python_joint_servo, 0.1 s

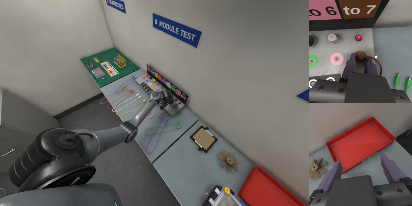R joints -6 -2 20 133 16 -78 -13, 454 -431 225, 68 -30 -67, -41 -91 0, 94. L joints 27 9 14 69 -44 -65 13, 657 326 63, 47 -13 -87, -26 -97 0, 25. Torso joints 475. Base. Head 50 55. Camera 206 56 798, 37 45 -82, 77 -64 0
right.servo_j([-0.109, -0.042, 0.347, 2.325, 0.276, -1.367, -0.228])
right.gripper.move(0.094)
left.servo_j([0.465, 0.162, 0.242, 1.211, -0.761, -1.141, 0.235])
left.gripper.move(0.025)
torso.move(0.475)
base.move(0.000, 0.000, 0.000)
head.move(0.881, 0.956)

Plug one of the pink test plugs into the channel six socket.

left.servo_j([0.464, 0.160, 0.246, 1.217, -0.767, -1.146, 0.238])
